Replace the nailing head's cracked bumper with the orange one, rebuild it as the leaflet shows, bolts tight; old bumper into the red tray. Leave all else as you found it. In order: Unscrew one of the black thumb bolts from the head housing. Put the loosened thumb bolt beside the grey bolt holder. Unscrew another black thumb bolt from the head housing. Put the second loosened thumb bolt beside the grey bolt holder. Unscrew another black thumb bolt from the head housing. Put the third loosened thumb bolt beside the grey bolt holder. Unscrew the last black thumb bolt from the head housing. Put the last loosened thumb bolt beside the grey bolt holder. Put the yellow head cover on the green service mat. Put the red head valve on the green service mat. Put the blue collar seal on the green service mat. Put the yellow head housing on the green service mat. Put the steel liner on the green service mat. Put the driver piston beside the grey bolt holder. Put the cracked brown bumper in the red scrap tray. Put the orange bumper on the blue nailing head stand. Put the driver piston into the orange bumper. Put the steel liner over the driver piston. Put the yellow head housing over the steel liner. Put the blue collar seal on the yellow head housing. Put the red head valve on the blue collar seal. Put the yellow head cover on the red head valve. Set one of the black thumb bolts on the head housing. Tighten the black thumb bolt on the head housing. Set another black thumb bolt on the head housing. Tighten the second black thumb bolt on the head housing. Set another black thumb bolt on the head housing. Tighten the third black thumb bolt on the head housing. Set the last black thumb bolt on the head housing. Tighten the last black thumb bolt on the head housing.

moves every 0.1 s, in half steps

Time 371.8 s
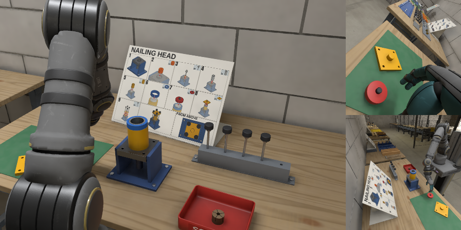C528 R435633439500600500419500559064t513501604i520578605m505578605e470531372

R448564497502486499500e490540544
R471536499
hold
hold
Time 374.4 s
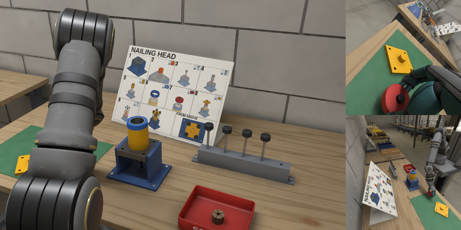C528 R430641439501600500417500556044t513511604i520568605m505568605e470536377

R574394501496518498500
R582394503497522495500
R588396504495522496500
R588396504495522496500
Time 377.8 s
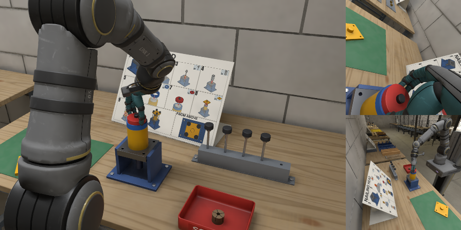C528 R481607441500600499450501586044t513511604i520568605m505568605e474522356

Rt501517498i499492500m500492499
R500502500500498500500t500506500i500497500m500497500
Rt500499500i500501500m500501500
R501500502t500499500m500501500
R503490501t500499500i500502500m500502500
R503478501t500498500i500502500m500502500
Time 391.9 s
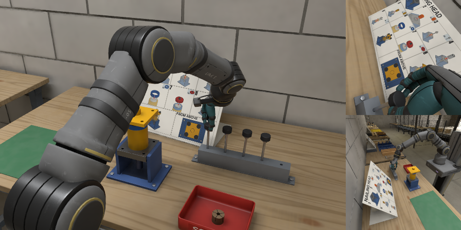C528 R532621456501600500483500599025t513520605i520557606m505558605e493542376

Rt500504500i500494500m500495500
Rt500501500i500498500m501500500
R500502500t501508498i499496499m500498499
Rt501516495i499493497m500495497
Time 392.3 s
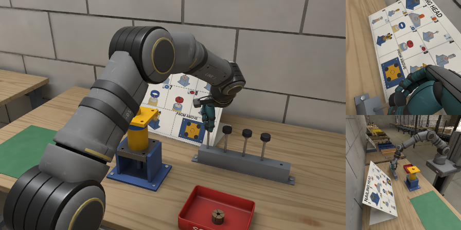C528 R532621456501600500483500599023t513520605i520555606m506556605e493543376

Rt502520494i498491497m499492497
Ri499490497
Ri498489497m500491497
R502496499
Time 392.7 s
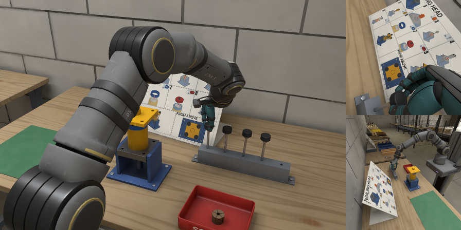C528 R532621456501600500483500599020t513522604i520555605m505555605e493543376

R502478499
R500452500
R497412499499498503500
R489384497499496503500
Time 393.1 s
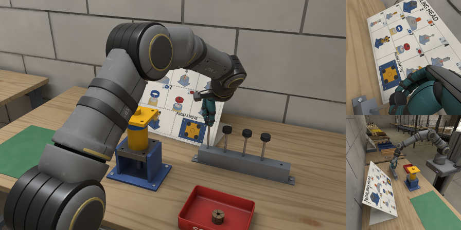C528 R532617456501600500483500599020t513522604i520555606m505555605e492540375

R463370490498486501500
R433372483496476500500
R409378475494468499500
R398382472494464499500
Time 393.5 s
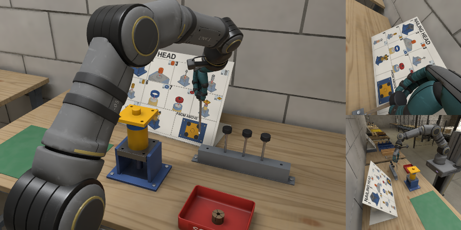C528 R522593454501600499472502596020t513522604i520555606m505555605e486532369

R393384473494462499500
R393388473494462499500
R393398473494462499500
R398414472494464499500
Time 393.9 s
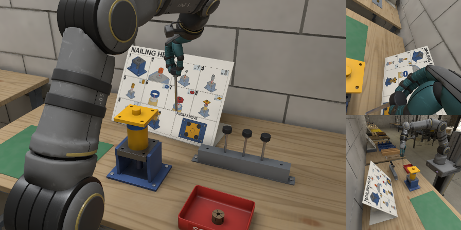C528 R504574449503600496451505587020t513522604i520555606m505555605e480526362

R414440476494470499500
R429462481494474499500
R423478479494472499500
R405484477496466498500
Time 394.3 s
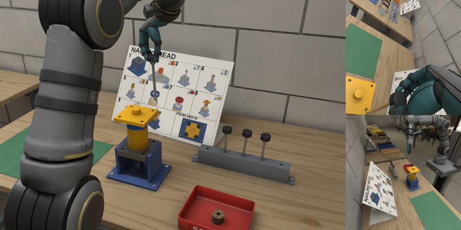C528 R490565445505600494437508577020t513522604i520555606m505555605e476523358

R384500469495458496500
R378518468495456496500
R403534473495464496500
R437540483497478499500
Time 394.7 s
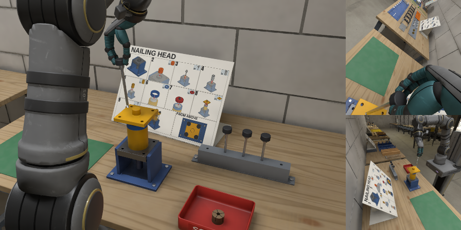C528 R471567440509599493421511560020t513522604i520555606m505555605e471521354

R470530490
R491516496500496500500
R499504498500498500500
hold
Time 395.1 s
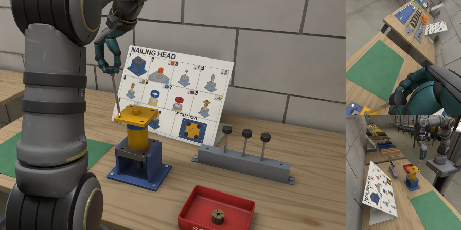C528 R467571439510599493418512556020t513522604i520555606m505555605e471520353

hold
R501498502
hold
R501500502
R501502502
R503504501
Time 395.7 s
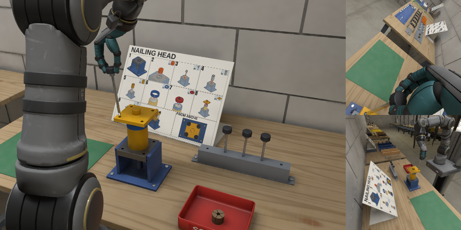C528 R466571439510599493418512556020t513522604i520555606m505555605e471521353

R502506499
R502506499
R502508499
R502508499
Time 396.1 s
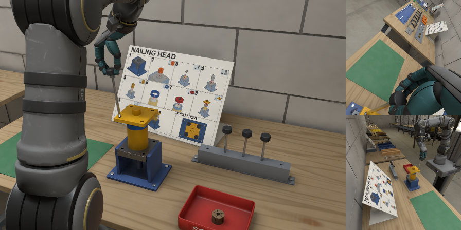C528 R466573439510599493418512556020t513522604i520555606m505555605e471521353

R505510497
R508508497
R508510497
R506510499
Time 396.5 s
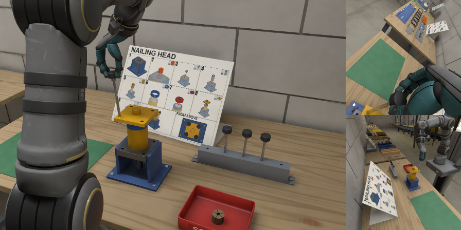C528 R467574439510599493418512556020t513522604i520555605m505555605e471520353

R507510496503500505500
R510506494506500510500
R516504492508500514500
R516502492510500515500
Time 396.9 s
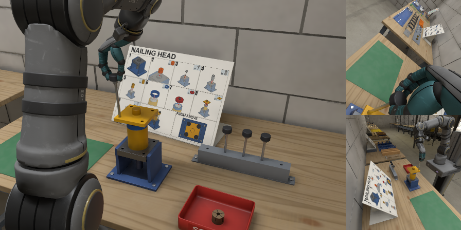C528 R469576438504600497417505556020t513522604i520555605m505555605e471520352

R513502494507500512500
hold
hold
hold
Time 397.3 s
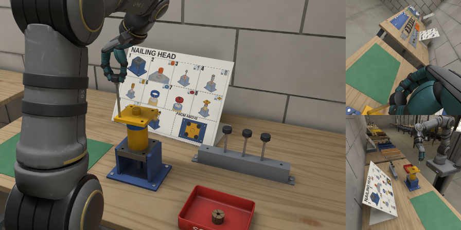C528 R470576437500600500417500556020t513522604i520555605m505555605e472520351

R502520499
R502544499
R503576501
R503592501e498508523
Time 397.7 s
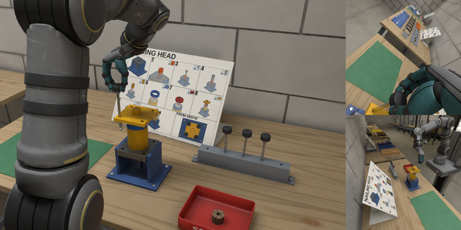C528 R470584437500600499417500556020t513522604i520555605m505555605e472520351

R502590499
R502572499
R502544499
hold
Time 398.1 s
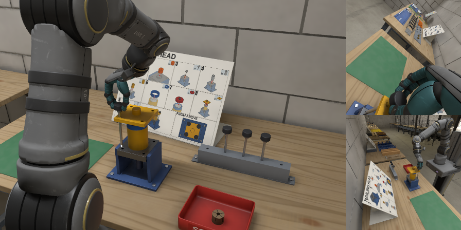C528 R470596437500600499417500556020t513522604i520555605m505555605e472521355

hold
hold
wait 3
R503498501
Rt503519494i499490497m499492497
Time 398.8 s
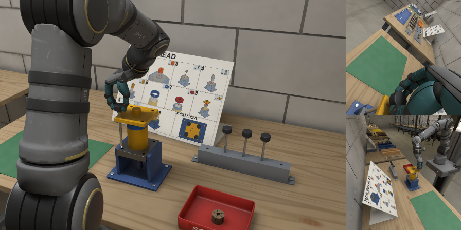C528 R470596437500600499417500556020t513522604i520555605m505555605e472521355

hold
hold
R502502499502500499500
R501504497505500497500
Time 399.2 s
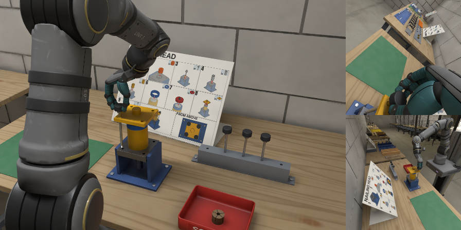C528 R470597437501600500417501556020t513522604i521555606m505555605e472521355

hold
hold
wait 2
R501500502501500502500
R501502502
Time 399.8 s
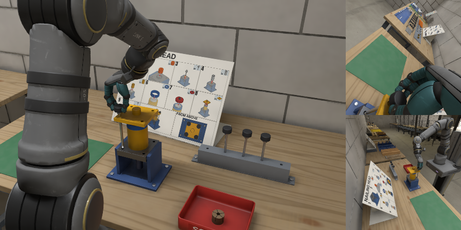C528 R470597437502600502417500556020t513522604i521555606m505555605e472521354

R503506501
R503510501
R503510501
hold
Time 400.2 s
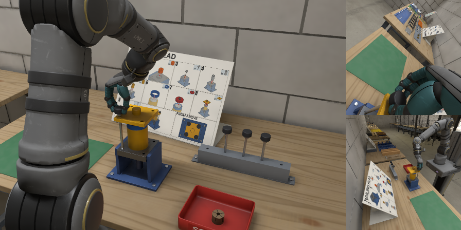C528 R470598437501600502417500556020t514522604i521555606m504554605e472521355

hold
R501502502498528501500
R501502502498558501500t500519494m500493498
R502502499498592501500
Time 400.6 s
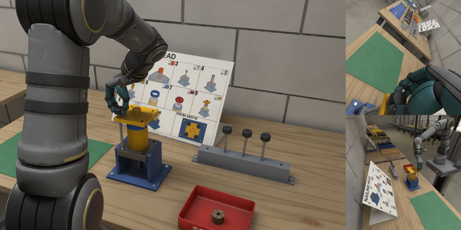C528 R470599437501600501425500567020t514522604i521554605m504554605e471520352

R502502499498608501500
R503502501498606501500
R503502501499592503500
R503502501501578502500
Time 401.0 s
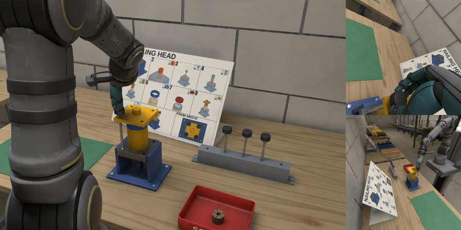C528 R470599437501600500476501597020t512523604i521554606m504555605e468518343

R502502499500572500500
R502502499500570500500
R502502499500572500500
R503502501500572500500t504518495m500492497
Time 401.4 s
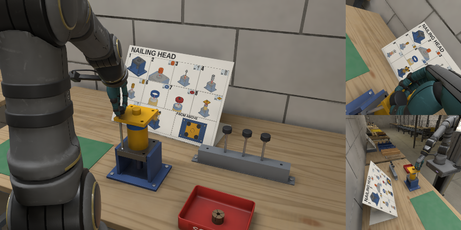C528 R470599437500600500518500598020t511523604i521555606m504555605e467517340

R503502501500578500500
R503502501500596500500
R503502501500618500500
R503502501501632497500
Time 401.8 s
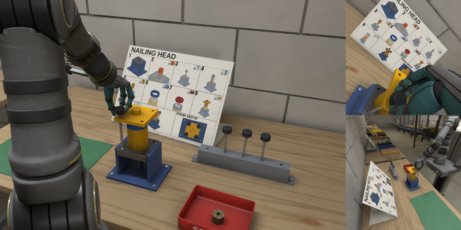C528 R470599437499600500566501575020t513523604i521555606m504555605e464518345

R503502501501638497500
R503502501501638497500
R503502501499638498500
R502502499499638498500
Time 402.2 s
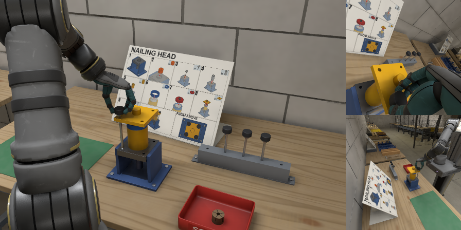C528 R470599437500600501600500503020t512522604i521554605m504555605e458524361

R502502499497634499500
R502502499498618501500
R502502499498594501500
R502502499500558500500
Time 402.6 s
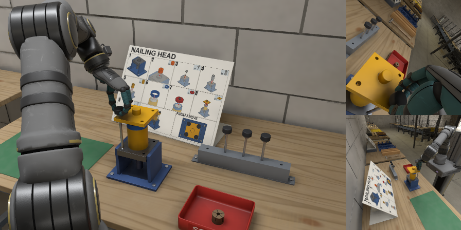C528 R470599437500600500577500437020t512522604i521554605m504555605e456535375

hold
Rt503519494i497489497
hold
hold
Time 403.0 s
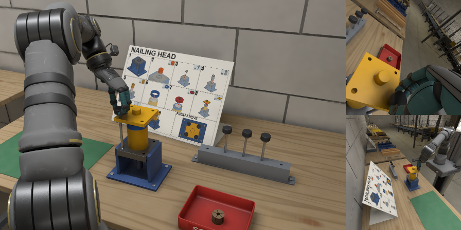C528 R470599437500600501569500428020t513522604i520555606m504555605e456537377

R502502499498488501500t502514496i499492497m500495498
R502502499498468501500t501504499i500498499m500498499
R502502499500432500500t500499500i500501500m500501500
R503500501500396500500t499499500i500501500m500502500
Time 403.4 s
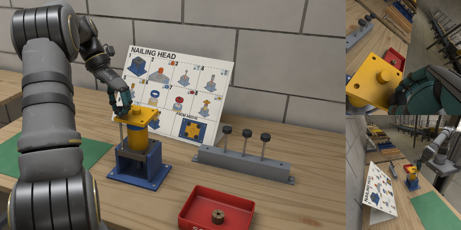C528 R470599437500600500580500440022t513521605i520556606m504555605e456534374

R503500501500372500500t499498500i500502500m500502500
R502498499500364500500t499498500i500502500m500503500
R502498499500362500500t500496500i500506500m500504500
R502498499500362500500t500497500i500504500
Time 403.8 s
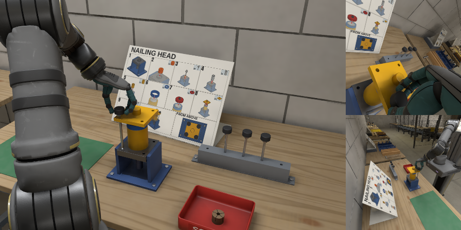C528 R470599437500600500599500514028t513518605i520559606m504559605e459523359

R502498499500362500500t500499500m501502501
R499498498500366500500
R502498499501380502500m501500500
R502500499501398502500
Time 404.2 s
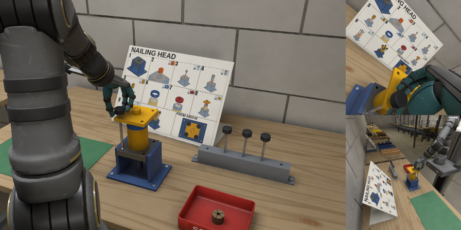C528 R470599437500600499566501575031t513517605i520561606m505561606e465518344

R503498501501412502500
R503498501501420502500
R506498501503426501500
R506498501503428501500
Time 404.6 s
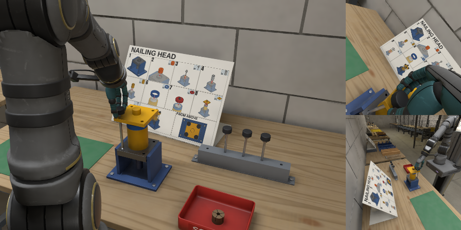C528 R470599436500600499513501599031t513517605i520561606m505561605e467517340

R504498502500428500500
R502498503500418500500
R499498503501404502500
R499498503502390503500
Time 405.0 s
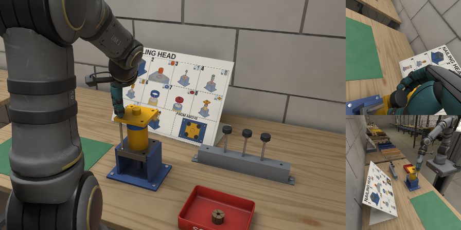C528 R470599436501600499466502594031t513517605i520561606m505561605e469518344

R499496503502378503500
R501498502501368502500
R503500501501362502500
R503502501500360500500e525556604
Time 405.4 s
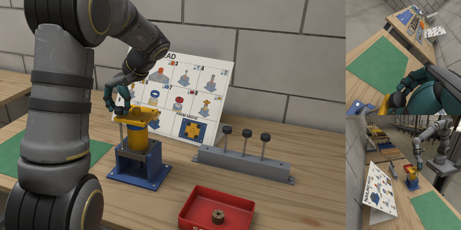C528 R470598437500600500411500545031t513517605i520561606m505561605e474523358

R503502501500362500500
R502500499500362500500
R503500498498362501500
R503500498497370499500
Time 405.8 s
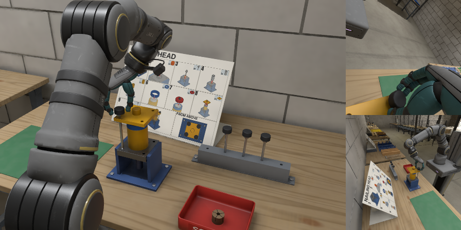C528 R470599437500600501406500465031t513517605i520561606m505561605e477534375

R502500499497386499500
R500500500499414498500
R500500500500450500500
hold
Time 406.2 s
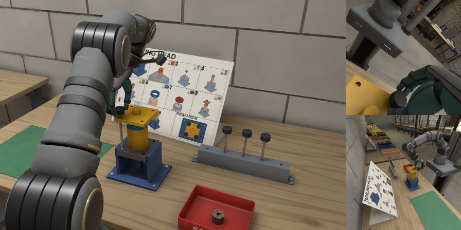C528 R470599437500600500440500420031t513517605i520561606m505561605e475543383

hold
hold
Rt500502500i500497500m500499500
R502500499500502500500t500506500i500494500m500495500
R502498499500508500500i500494500
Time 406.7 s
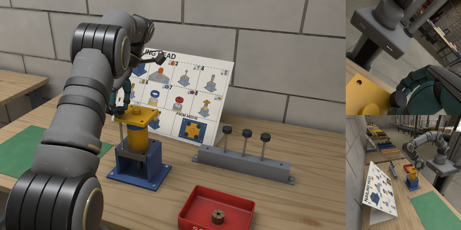C528 R470599437500600500442500419027t513519605i520559606m505559605e475543383

R502498499500516500500t500505500i500494500m500495500
R502498499500538500500t500501500i499498500m500499500
R502500499500564500500t501507498i499495499m500497499
R502500499500596500500t502514496i498493498m500495498e506450454
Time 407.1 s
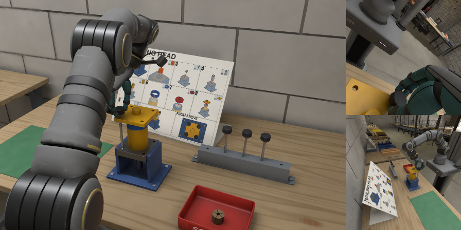C528 R470599437500600500427500432023t512521605i520556606m505557605e476541381

R502500499500622500500t502517495i498491497m500493497
R502498499500638500500
R499498498500644500500t503517495i499490497m499492497
R499498498500644500500m499493498
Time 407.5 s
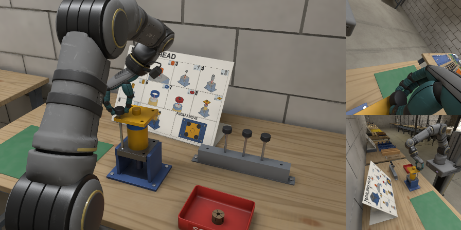C528 R470599437500600500400500502021t512522604i520555606m505556605e476529368

R499498498500644500500
R499498498500644500500
R499498498500640500500
R499498498502622499500
